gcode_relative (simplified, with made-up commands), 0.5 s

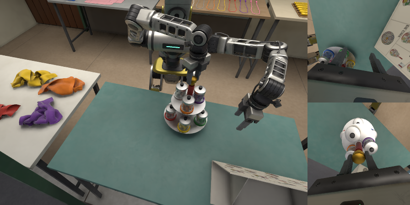R 369 117 313, 1 1 -100, -69 72 0, 36. L 480 337 202, -1 -17 -99, 100 -3 -1, 68. Base. Camera 967 53 832, -64 -13 -76, -18 98 -2

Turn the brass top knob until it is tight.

T1 G91 G1 X0.4 Y-0.5 Z-0.2 A0.0 B0.2 C-57.9 S26.6
